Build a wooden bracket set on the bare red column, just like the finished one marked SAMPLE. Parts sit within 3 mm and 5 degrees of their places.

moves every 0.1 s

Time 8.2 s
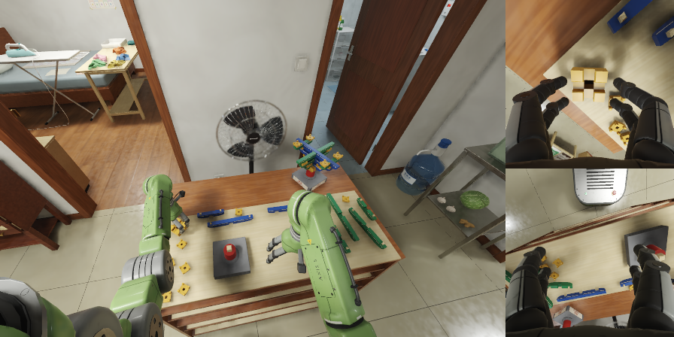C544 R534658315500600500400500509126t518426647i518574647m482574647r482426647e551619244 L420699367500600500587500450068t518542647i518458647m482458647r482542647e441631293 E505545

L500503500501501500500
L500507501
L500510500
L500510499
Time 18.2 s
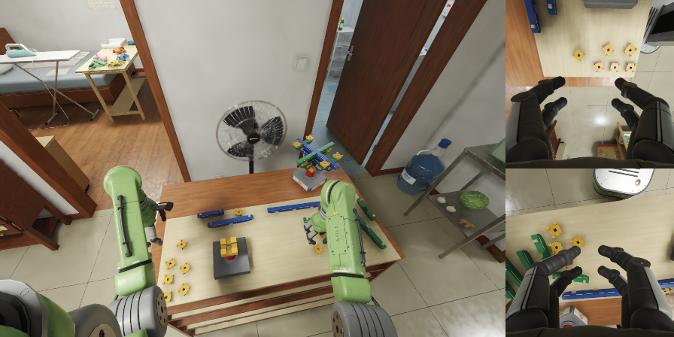C544 R565678342500600500400500492025t518479647i518520647m482520647r482480647e555626265 L420660339500600500515500401073t518545647i518456647m482455647r482545647e445624271 E505545

R518510512501497500500e506506514
R517510512500497500500
R517510512500497500500
R518509512501497500500
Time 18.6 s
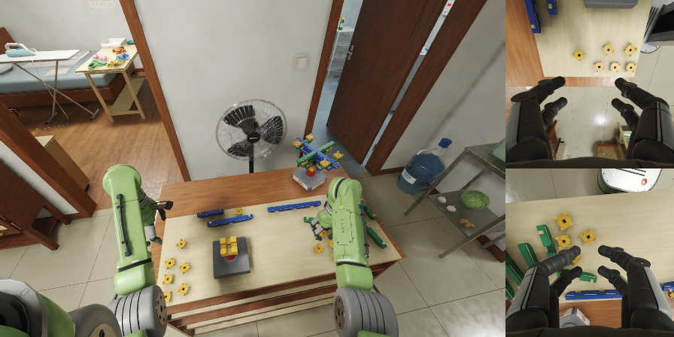C544 R572682347499600499401499487025t518479647i518520647m482520647r482480647e558626271 L420659338500600500515500401073t518545647i518456647m482455647r482545647e445623271 E505545

R518510511501498500500
R518510511501497499500
R518510510501497499500
R518510511501497500500e504501506 L500500499e502483495
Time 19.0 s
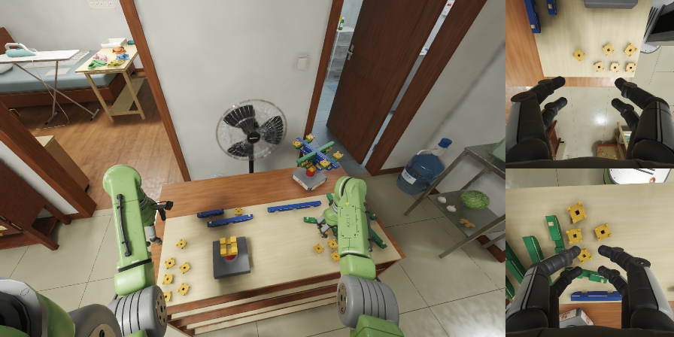C544 R580687352500600500401500483025t518479647i518520647m482520647r482480647e561626277 L420659338500600500516500401073t518545647i518456647m482455647r482545647e445623270 E505545

R518510511501497500500e509498514
R518510511
R517511510500498500500
R515508510501497500500
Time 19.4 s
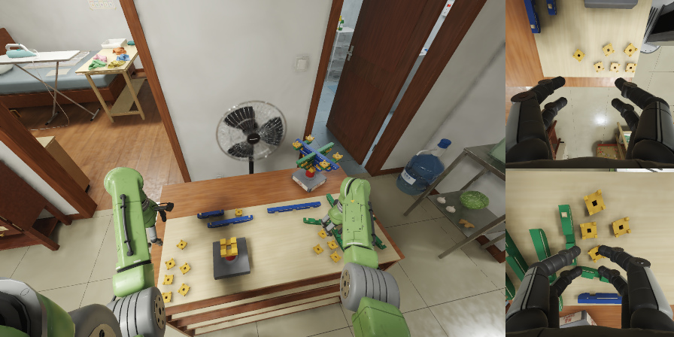C544 R587693357499600499402499479025t518479647i518520647m482520647r482480647e565626283 L420661338500600500515500401073t518545647i518456647m482455647r482545647e446620269 E505545

R514508508501497499500
R513508507
R511507506500499500500
R509506505
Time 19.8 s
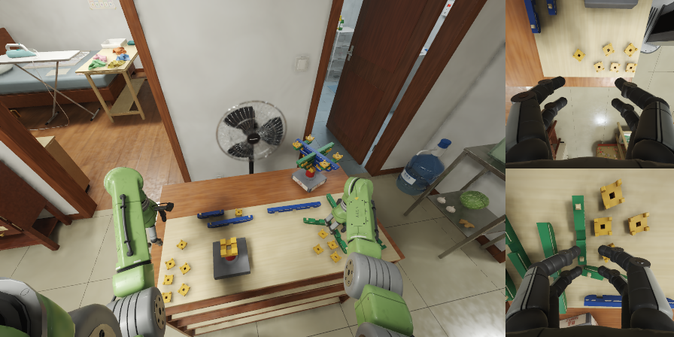C544 R593697361499600499403499477025t518479647i518520647m482520647r482480647e568625288 L420661338500600500515500401073t518545647i518456647m482455647r482545647e446620269 E505545

R508505504
R506504503
R504504502
R503503501
